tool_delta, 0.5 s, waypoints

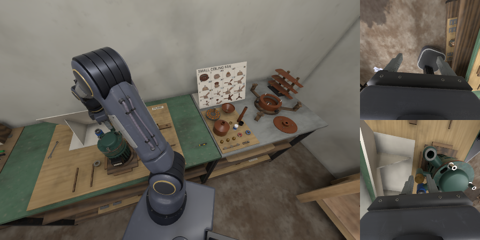R -375 566 418, 1 100 0, 51 0 -86, 33. L -544 468 -355, 1 100 1, -3 -1 100, 92. Base. Head -76 52. Camera 792, 0 78 62, 100 0 0

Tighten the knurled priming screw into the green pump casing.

R500500500501499383500 L500500500 B500500500
